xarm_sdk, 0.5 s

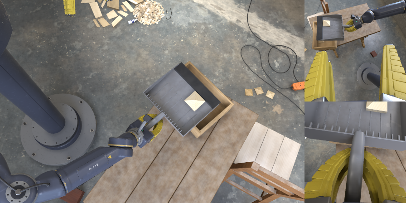R 716 -12 858, 38 75 -55, 87 -49 -7, 0. L 436 148 1259, 48 -48 -73, -57 -81 15, 110. Camera 774 -370 1926, -9 38 -92, 96 29 2
right.set_servo_cartesian([715.8, -11.6, 857.8, -172.8, -56.5, 54.7])
right.set_gripper_position(0)
left.set_servo_cartesian([435.8, 147.9, 1258.9, 168.0, -41.7, -27.3])
left.set_gripper_position(849)

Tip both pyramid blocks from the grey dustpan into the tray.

right.set_servo_cartesian([716.2, -12.5, 861.2, -171.3, -63.9, 53.1])
left.set_servo_cartesian([435.7, 147.9, 1258.9, 168.1, -41.6, -27.3])
